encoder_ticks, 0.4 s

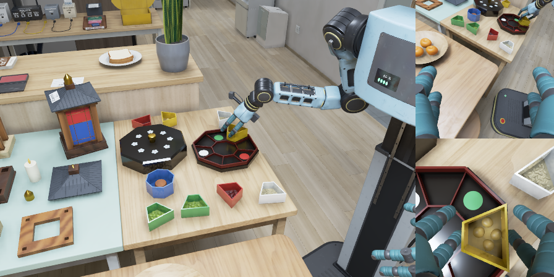R joints -31 -5 40 124 1 -68 119, 246 -519 864, 24 -47 -85, -89 -46 0, 69, tips 19 -43 131, 19 42 131, -19 36 132, -19 -36 132. L joints 6 39 13 109 -81 98 -140, 422 236 1096, 11 -83 -54, -96 -22 15, 112, tips 19 66 131, 19 -66 131, -19 -66 131, -19 66 131. Torso joints 803. Base. Camera 944 403 1611, -44 -69 -57, -84 54 0
1700,1993,2503,3457,2058,1269,3400,69,19,-43,131,19,42,131,-19,36,132,-19,-36,132,2121,2491,2195,3289,1121,3162,458,112,19,66,131,19,-66,131,-19,-66,131,-19,66,131,803,0,0,2048

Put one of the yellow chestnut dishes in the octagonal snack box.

1699,1986,2499,3443,2051,1294,3403,69,19,-42,130,19,42,131,-19,21,130,-19,-21,130,2121,2491,2195,3289,1122,3162,458,112,19,66,131,19,-66,131,-19,-66,131,-19,66,131,803,0,0,2048
